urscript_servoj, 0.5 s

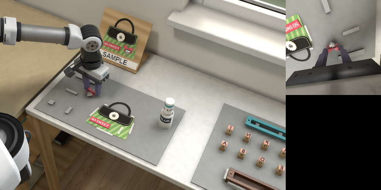R joints -87 108 99 113 77 75 -40, 631 234 22, 1 0 -100, -27 96 0, 39. Torso joints 509. Camera 196 -434 875, 49 47 -74, 76 -65 9
servoj([-1.5126, 1.8795, 1.7239, 1.9777, 1.3451, 1.3094, -0.6894])
rq_move(165)
set_torso([0.509])

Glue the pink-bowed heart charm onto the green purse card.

servoj([-1.4370, 1.8730, 1.6353, 2.1168, 1.3461, 1.3588, -0.9952])
rq_move(180)
